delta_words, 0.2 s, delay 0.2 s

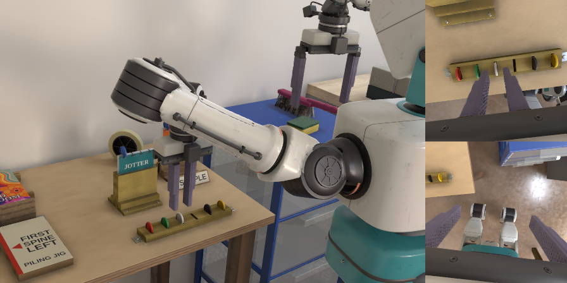R 286 376 1148, 0 100 0, 93 0 38, 128. L -28 604 1017, 1 100 0, 81 0 59, 26. Base. Camera 671, 3 40 92, 100 -8 0

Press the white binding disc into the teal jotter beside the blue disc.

L down 33 cw 1 B500500500
